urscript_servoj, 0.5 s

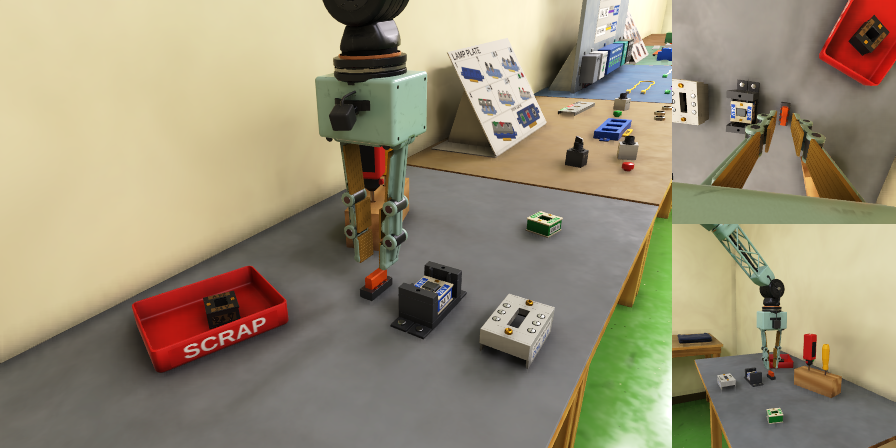R joints -11 54 80 0 46 -80, 936 169 74, 0 0 -100, 100 1 0, 30. Torso joints 161. Base. Camera 576 678 393, 59 -70 -41, -78 -63 -6
servoj([-0.1848, 0.9512, 1.3959, 0.0003, 0.7959, -1.3917])
rq_move(211)
set_torso([0.161])
set_base([0.000, 0.000, 0.0000])

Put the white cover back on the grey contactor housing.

servoj([-0.1860, 0.9714, 1.3996, -0.0001, 0.7693, -1.3902])
set_base([0.000, 0.000, 0.0002])
